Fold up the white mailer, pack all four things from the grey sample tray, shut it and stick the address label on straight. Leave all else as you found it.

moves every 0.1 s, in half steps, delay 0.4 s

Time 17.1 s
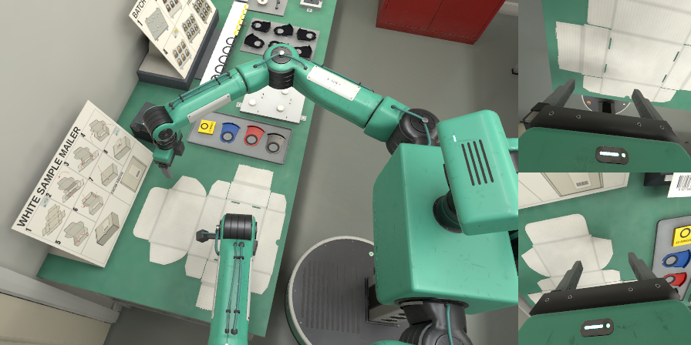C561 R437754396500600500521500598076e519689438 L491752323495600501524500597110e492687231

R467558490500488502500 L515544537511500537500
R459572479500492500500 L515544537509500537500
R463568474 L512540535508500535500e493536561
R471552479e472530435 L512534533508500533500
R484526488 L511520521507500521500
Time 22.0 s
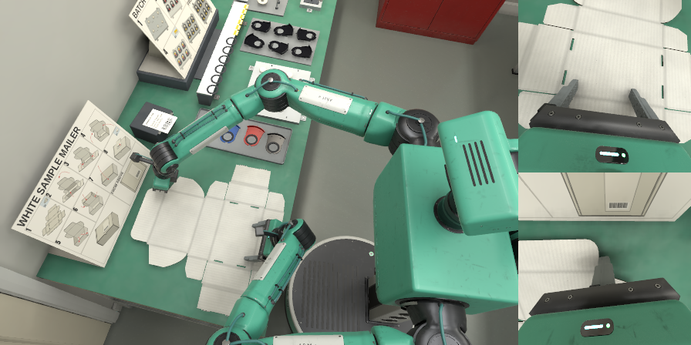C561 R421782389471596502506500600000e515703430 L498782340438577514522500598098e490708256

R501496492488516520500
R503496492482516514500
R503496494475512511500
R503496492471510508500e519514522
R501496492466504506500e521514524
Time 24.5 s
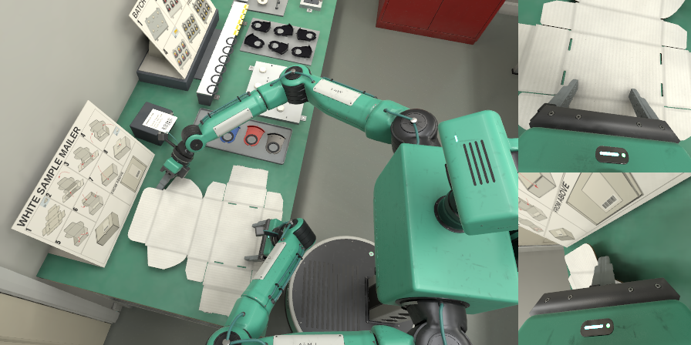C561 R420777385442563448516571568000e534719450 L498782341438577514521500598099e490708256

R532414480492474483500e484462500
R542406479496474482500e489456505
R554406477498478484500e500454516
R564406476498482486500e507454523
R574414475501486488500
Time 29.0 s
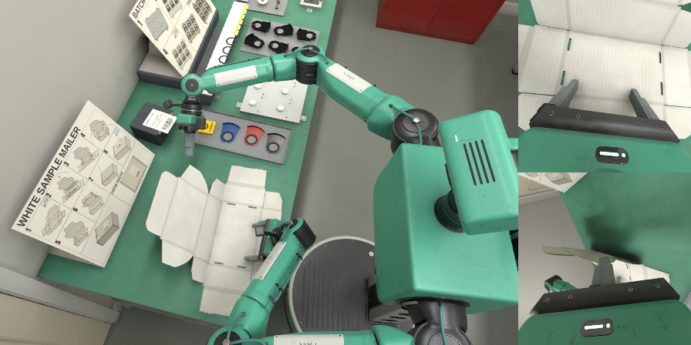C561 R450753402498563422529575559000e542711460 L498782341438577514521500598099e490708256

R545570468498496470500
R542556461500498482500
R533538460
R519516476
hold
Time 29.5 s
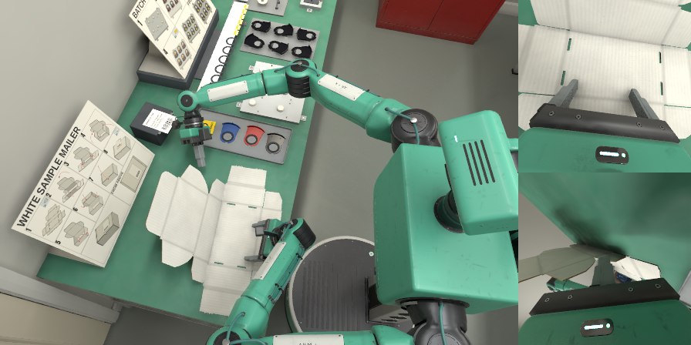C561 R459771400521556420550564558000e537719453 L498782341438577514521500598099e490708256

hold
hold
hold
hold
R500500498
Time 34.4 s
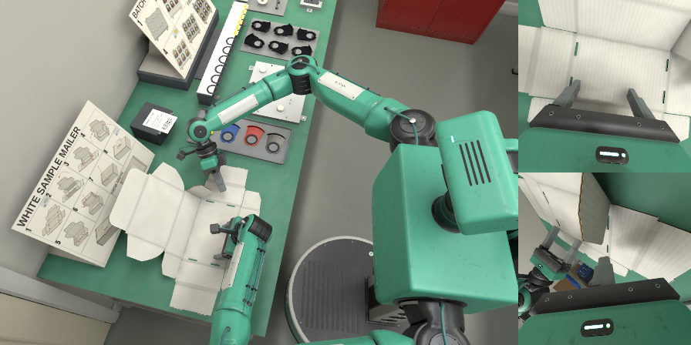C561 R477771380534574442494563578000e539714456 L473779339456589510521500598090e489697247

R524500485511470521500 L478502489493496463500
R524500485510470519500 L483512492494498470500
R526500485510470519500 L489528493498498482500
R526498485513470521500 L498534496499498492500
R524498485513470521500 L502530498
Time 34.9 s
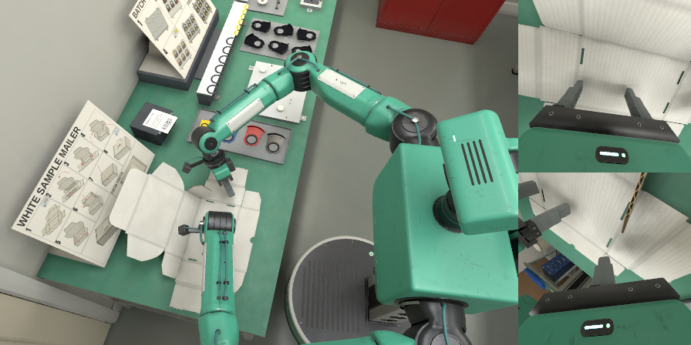C561 R484772377532586460462550578000e538710456 L466779337488599503517499599081e489698248

R524498485511470521500 L502524498
R522500485510470519500 L502524498500500500500
R520500483510470519500
R518500484511470521500e489486493
R520500483511470521500
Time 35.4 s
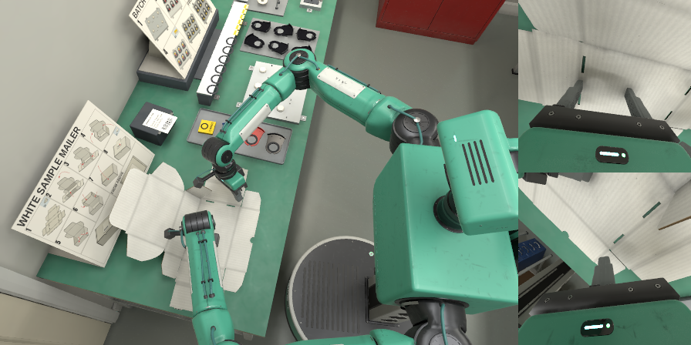C561 R490772373525594477434533568000e536708455 L463783336500600501515499599081e490702250

R522500481510470519500
R529506470510470519500
R533514456510472519500
R540528435508480513500
R541538422505488507500
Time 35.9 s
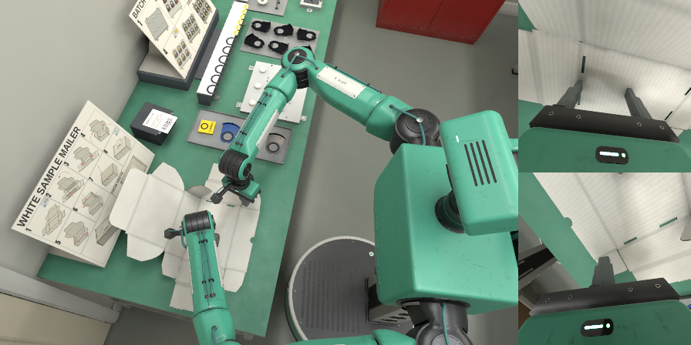C561 R496772369511599492414514549000e533705453 L463783336500600500515500599081e490702250

R532542434
R521540453
R510536479
R505528493e497510492
R500516500
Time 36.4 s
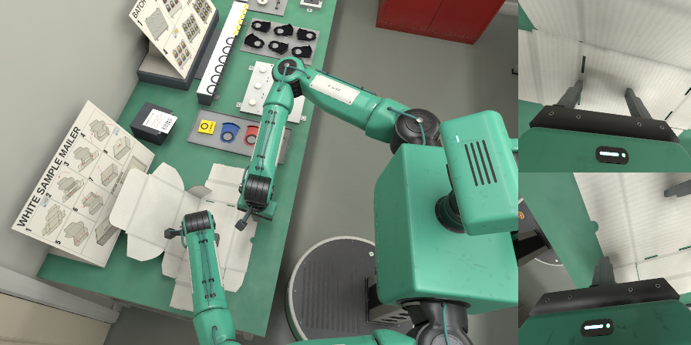C561 R505778354500600500405500533000e525711442 L463783336500600500515500599081e490702250

hold
hold
R498500498500506500500
R498496498498510500500
R494496501498508500500
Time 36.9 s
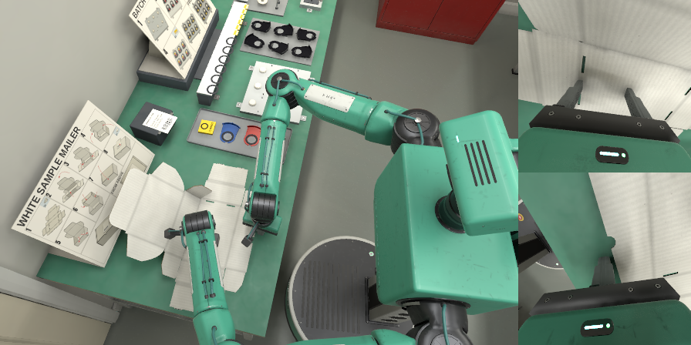C561 R507785350500600500405500533000e523713439 L463783336500600500515500599081e490702250

R488496503
R488498503
R490500501
hold
hold
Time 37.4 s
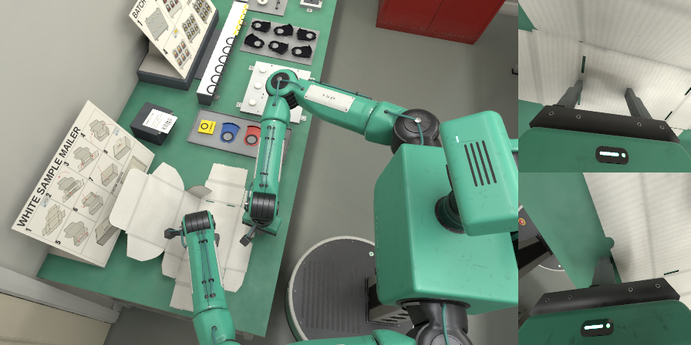C561 R506784350500600499407500537000e524714439 L463783336500600500515500599081e490702250

hold
R494498501
R490496501496500502500
R490494501493500505500
R492492501487498506500
R492492501485496508500
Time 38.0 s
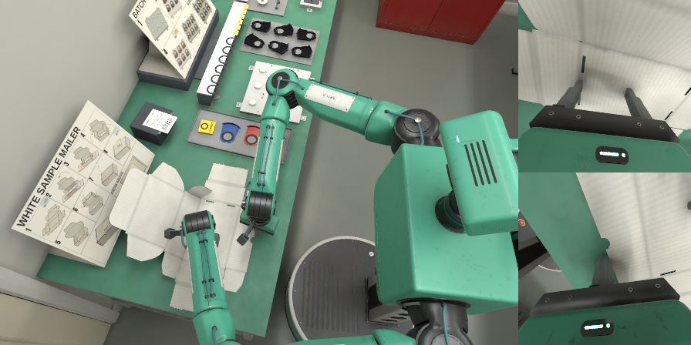C561 R505784350500600499407500537000e524713440 L463783336500600500515500599081e490702250

R492492501483494508500
R492492501483492510500
R492492501481490510500
R492492501481488512500
R492494501484486514500
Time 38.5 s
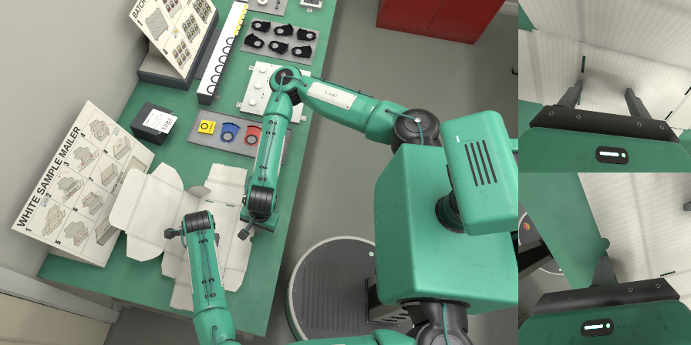C561 R504783351497599490406501535000e528714445 L463783336500600501515500599081e490702250

R492494501486484520500
R490494501489482524500
R490494501491484529500
R488494501494486533500
R490494501497488539500
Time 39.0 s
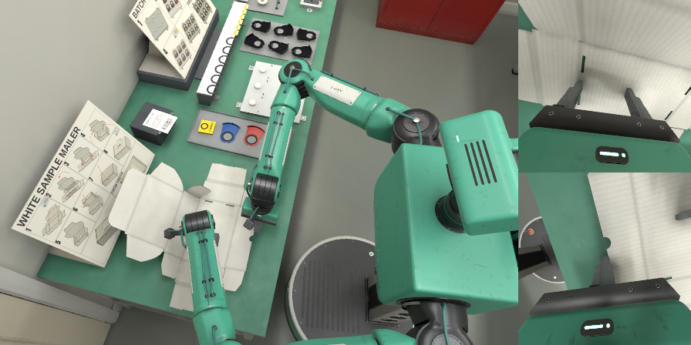C561 R504782351491597476403498526000e534715452 L463783336499600501515500599081e490702250

R488492501499492540500
R488492499503496542500
R488488499505500540500
R486476502504510536500e508522497
R483462506504518530500e499514494
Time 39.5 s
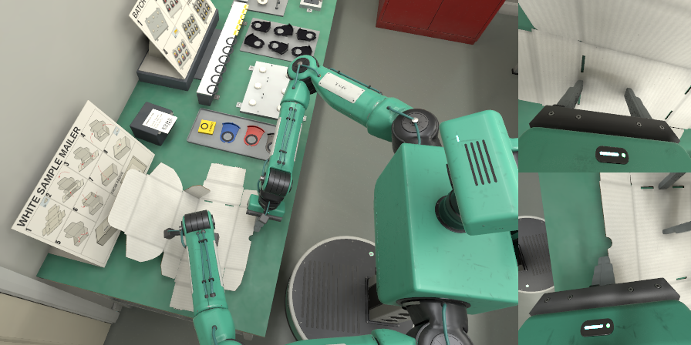C561 R503782351469589467405472513000e543718458 L463783336499600501514499599081e490702250

R473460513502514518500
R466464518
R459470525500502496500
R457478525499500488500
R455484526498500484500
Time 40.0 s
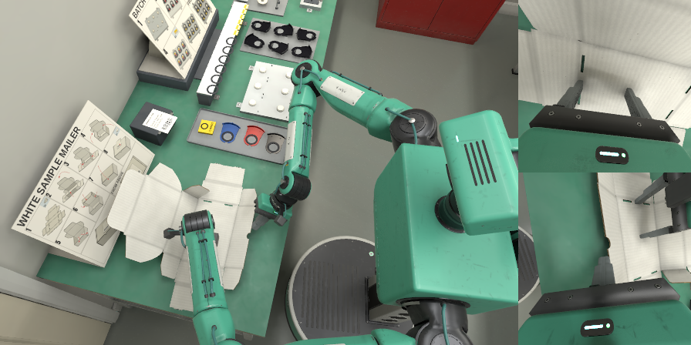C561 R500777352445578472417447516000e545722458 L463783336499600501514499599081e490702250

R455490526498502482500
R453498526498502480500
R452504522495502478500
R454510518495502478500
R459512511498500482500e483484492
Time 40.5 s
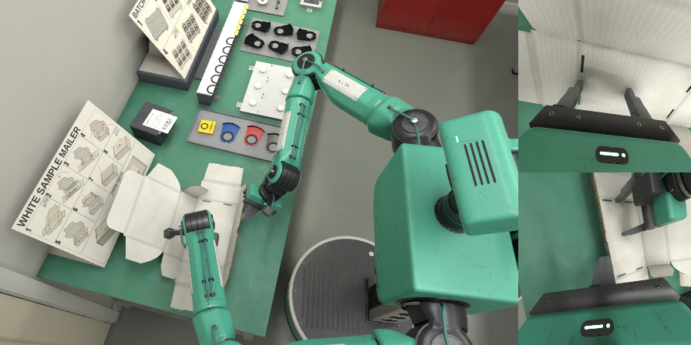C561 R491771357448581472415451517000e545715461 L463783336499600501514499599080e490702251

R475510507499500490500e487490492
R492502503
R518492498503502512500
R541486491507502521500
R556490481507500527500
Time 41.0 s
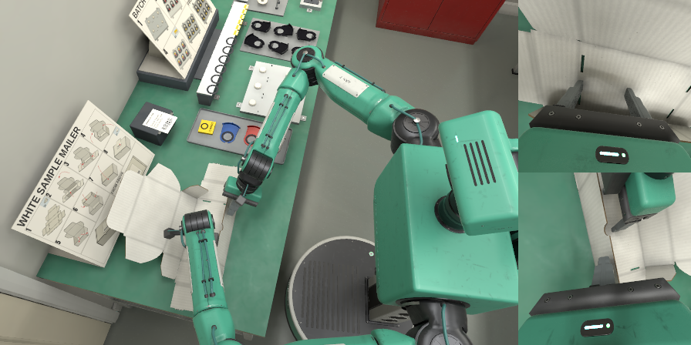C561 R480772362464588468407469519000e542709460 L463783336499600501514499599080e490702251

R557500473505500528500
R555510469505500526500
R551516476507502523500
R540522515512506513500
R528530561516510502500e533502522
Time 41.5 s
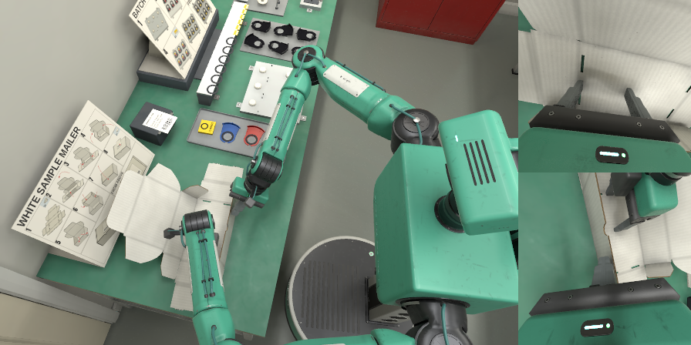C561 R487771360454584471411458519000e544711461 L463783336499600501514500599080e490702250

R519532592520514496500e543482535
R516530597521514493500
R512524581517512494500
R509518559513510494500
R506510532508506497500
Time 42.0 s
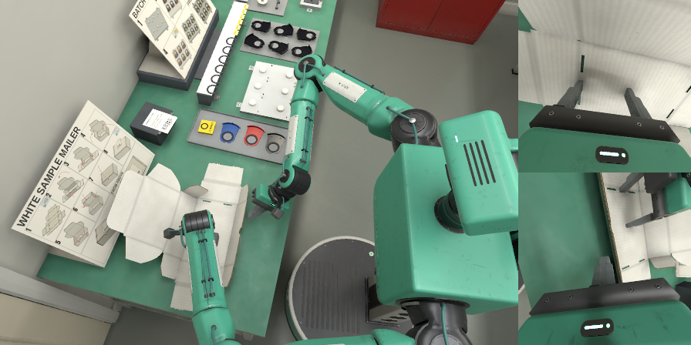C561 R498776364441579483419443517000e551718464 L463783336499600501514499599080e490702250

hold
hold
hold
hold
R481492510498494500500
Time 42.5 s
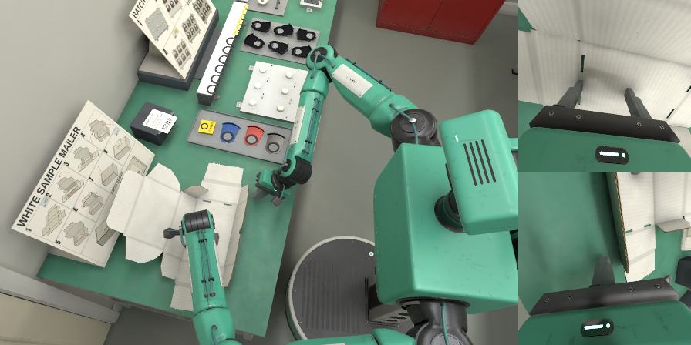C561 R501781380443582497419445518000e558715468 L463783336499600501514499599080e490702250

R462486523494488497500
R451478524487486492500
R451474514480486486500
R454474500476486483500
R456474489472488481500
R459474475472490481500e479474494
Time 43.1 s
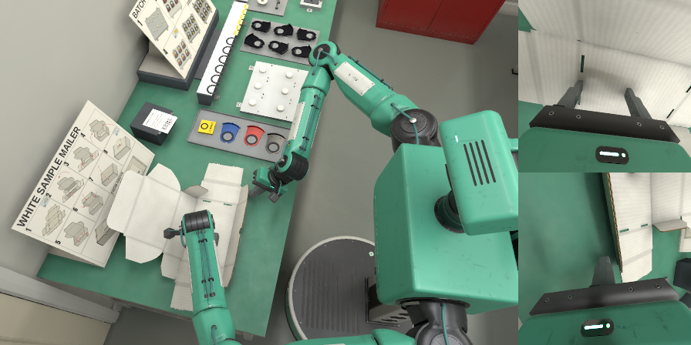C561 R497780383444583493417446515000e560712470 L463783336499600501514500599080e490702250

R461476462477492481500e462482484
R469482447486494482500e444488473
R479490440492498483500e437498463
R492500436497500488500
R506508437
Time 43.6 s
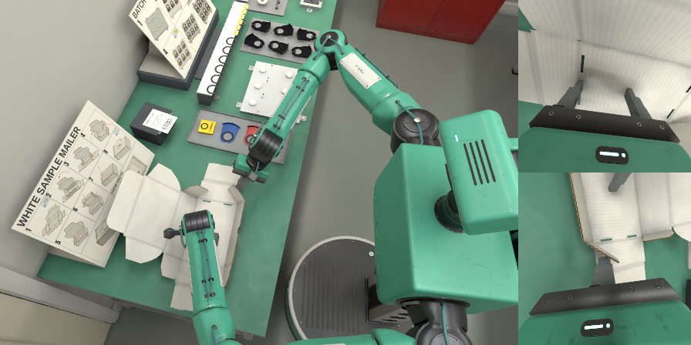C561 R486774383459586469409462516000e561704472 L463783336499600501514500599080e490702250

R520514445
R521516461
R504502502
R483486540
R485482572501500506500
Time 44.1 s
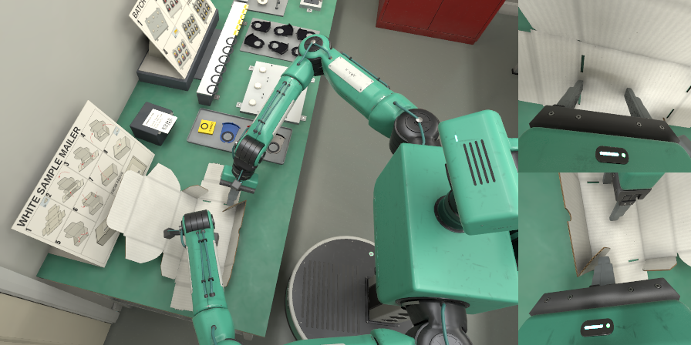C561 R482773367470587462405474516000e546705464 L463783336499600501514500599080e490702250

R502484582503500512510
R515462575508502515507
R515438559511502511524
R498446531516504498500e503464506
R477470507518504484540
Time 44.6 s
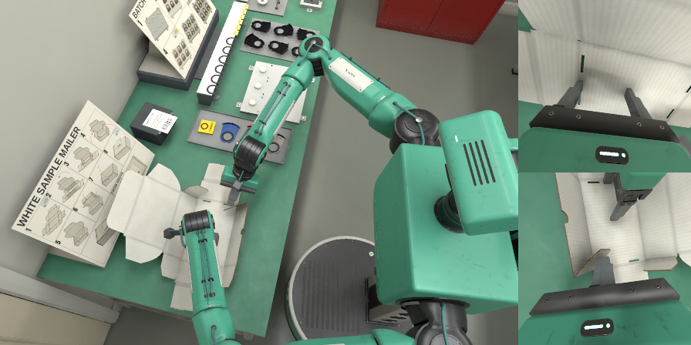C561 R482772374468587462405472516000e554703469 L463783336499600501514499599080e490702250

R463486492521504477524
R462490488523506475529
R463492490523506475500
R463492490521506475526
R465492490521504475500
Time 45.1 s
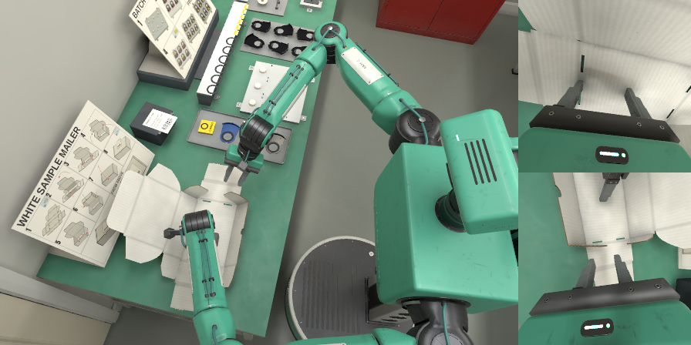C561 R482762384466590472406469515045e557697471 L463783336499600501514500599080e490702250

R467492490521504475513
R472500483516504482500
R477506481511504489500
R490508487507502493500
hold
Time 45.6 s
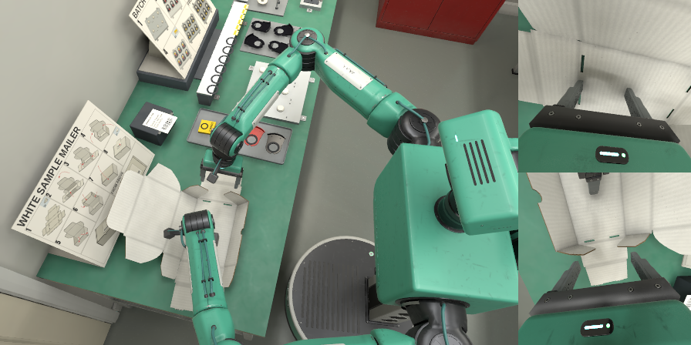C561 R471759382489599493402490515106e534691455 L463783336499600501514500599080e490702250

R500500498
hold
R500502498
R504514500
R508524501500500498500
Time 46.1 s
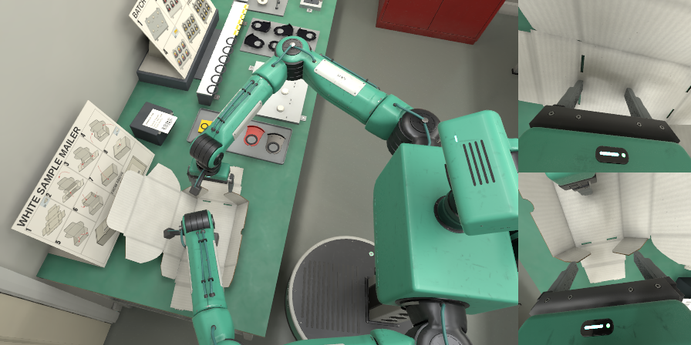C561 R467760380497600500401497517108e528691449 L463783336499600501514500599080e490702250

R506528501e500508500
R502522500
R500514498
hold
hold
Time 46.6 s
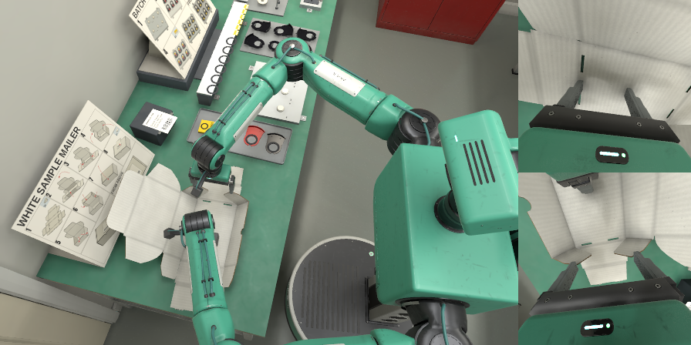C561 R468764380498600500401498517108e528693449 L463783336499600501514500599080e490702250

hold
R504512498500500500496
R504514498
R504516498
R505518495500500500484
R505522495500500502500
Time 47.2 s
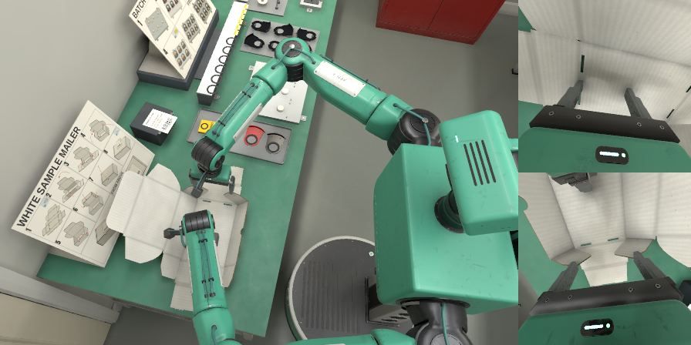C561 R468765380498600500401498517107e528692449 L463783336499600501514499599080e490702250

R505522493500500500483
R505526489500500500500
R502526486500500502484
R504532483
R504532481500498502485
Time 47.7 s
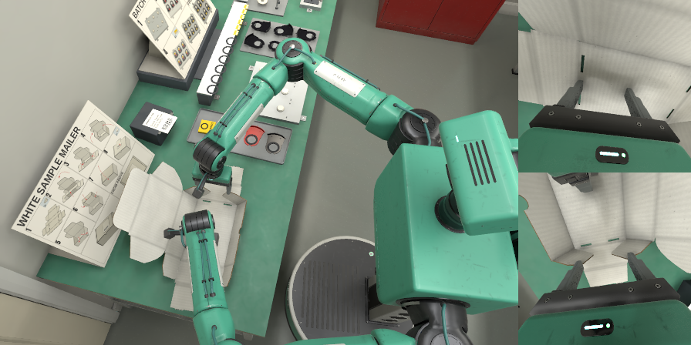C561 R468765380496600500402496517085e528693449 L463783336499600501514499599080e490702250

R504542479
R502540482498500498490
R503544490500500496500
R502536496
R502536500
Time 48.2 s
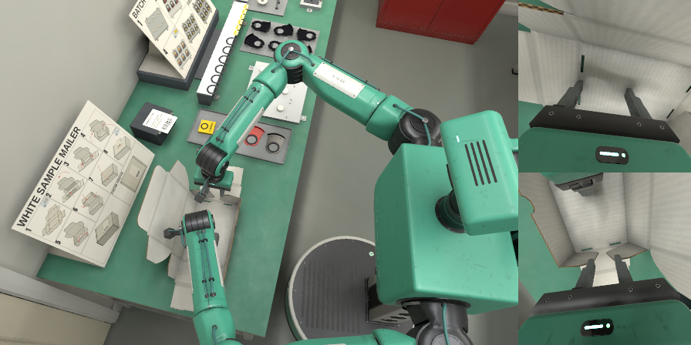C561 R469768376493600501402493517031e527694448 L463783336499600501514499599080e490702251

hold
hold
L504490498502504498497e499490494
L500462496506504497481e500480482
L485456476520502496500e507486439
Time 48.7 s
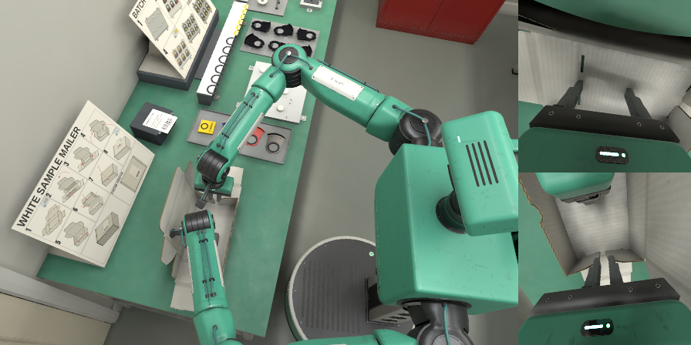C561 R469770374493600500402493517015e526696446 L463783336499600501514499599080e490702251

R501530506 L480476450532502494484
L478494432537500493500
L477496430539500493485
L478496432539500493500
L476496432537500493484
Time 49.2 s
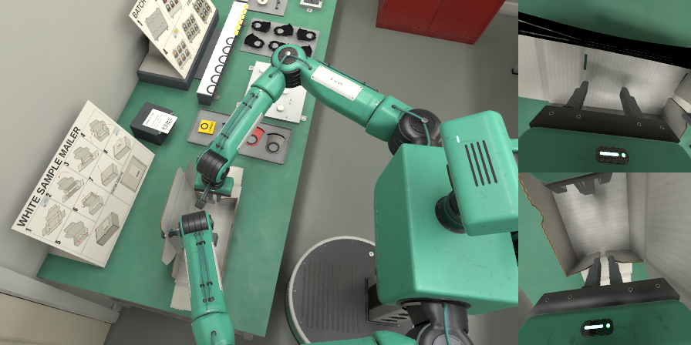C561 R469771374494600500402494517015e526696446 L461777333501600509516491598052e491700239

L478496432537500493500e548532416
L476496434537500493487e548532428
L467496444537500489500
L456498457534498484500
L440500483525498475500
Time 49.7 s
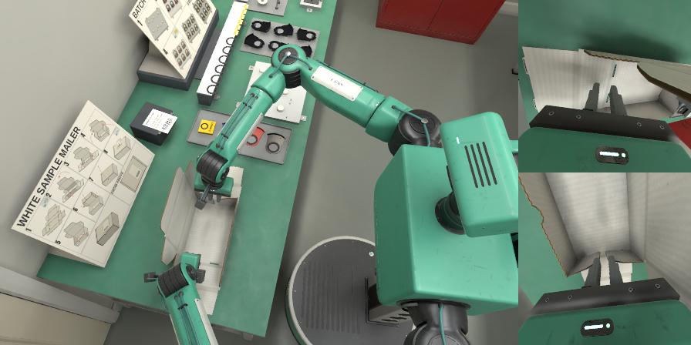C561 R469771373494600500402494517015e526696446 L456776316506592539515460590014e499708217

L431504508518498470500
L430504537514498468500
L442502549511498471500
L481500557506498481500
L520498552e492502519
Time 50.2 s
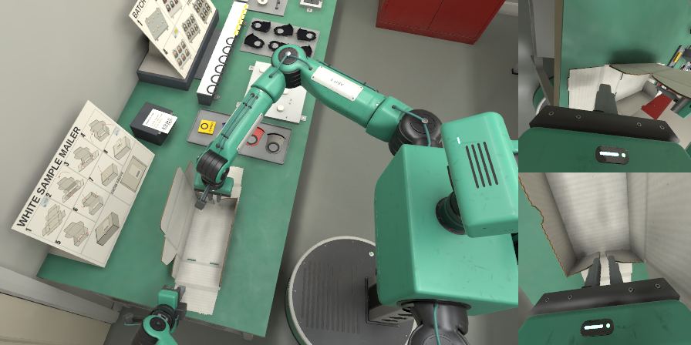C561 R469770373494600500402494517016e526696446 L446775303516574565507434574000e506717208

L550498530504498498500e513504470
L560496509508498499500e524510449
L561498509509498505500e531514442
L557496521506498515500e526506448
L544498533501500526500
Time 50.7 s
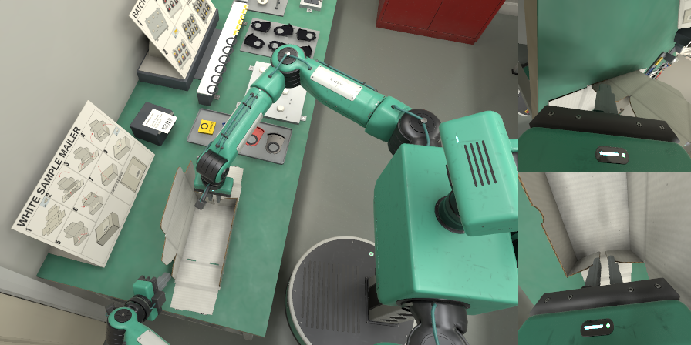C561 R469771373494600500402494517015e526696446 L437775314529564571491427568000e499722227

L533500536496502533500
L521500538492502537500
L515500537490500537500
L507502537488500538500
L501500540488498538500
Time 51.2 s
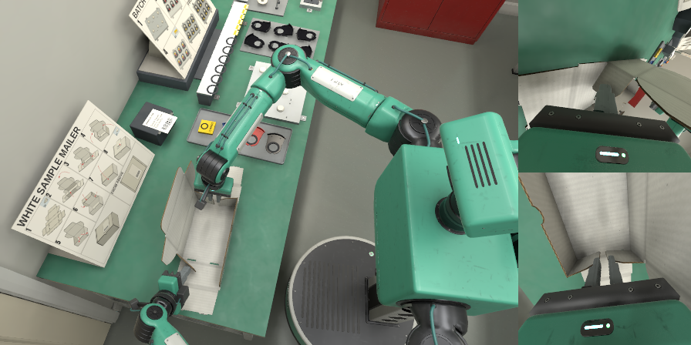C561 R469771373494600500402494517015e526696446 L452774319520563575500424565000e505722213

L493500541490498535500
L487500542490498535500e479474525
L477502541494496535500e479480529
L472502538498498532500e485488524
L481502523500500520500
